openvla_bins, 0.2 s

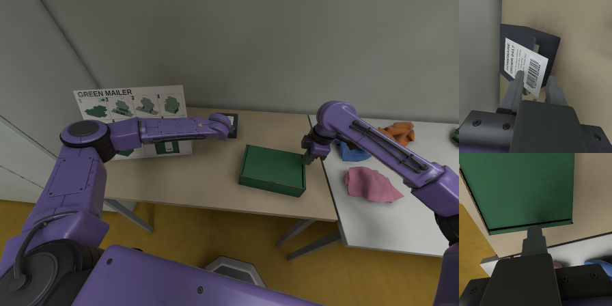R 286 30 612, 0 62 78, 21 -77 61, 0. L -26 -107 752, 6 -11 99, -6 99 11, 36. Base. Head 13 52. Camera 618, 0 -62 -78

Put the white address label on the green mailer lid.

128 128 128 128 128 128 0 128 128 132 128 128 128 98 128 128 128 128 128
